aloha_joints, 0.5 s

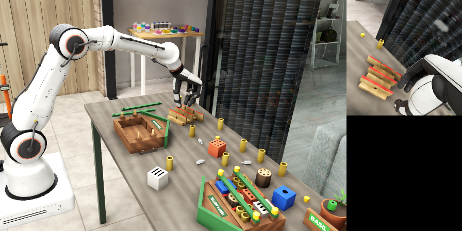R joints -12 25 83 -11 41 -11, 758 172 132, -2 -1 -100, 98 21 -2, 29, tips 22 39 177, 34 88 178, 9 90 178, -14 57 94, -30 56 85. Torso joints 453. Base. Camera 86 -987 720, 42 79 -44, 89 -45 4
[-0.212, 0.438, 1.449, -0.187, 0.724, -0.190, 0.21, 0.022, 0.039, 0.177, 0.034, 0.088, 0.178, 0.009, 0.090, 0.178, -0.014, 0.057, 0.094, -0.030, 0.056, 0.085, 0.453, 0.000, 0.000, 0.000]

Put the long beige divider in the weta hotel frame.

[-0.293, 0.753, 1.050, -0.224, 0.804, -0.188, 0.06, 0.023, 0.057, 0.172, 0.033, 0.079, 0.176, 0.009, 0.081, 0.175, -0.014, 0.057, 0.091, -0.030, 0.056, 0.082, 0.453, 0.000, 0.000, 0.000]
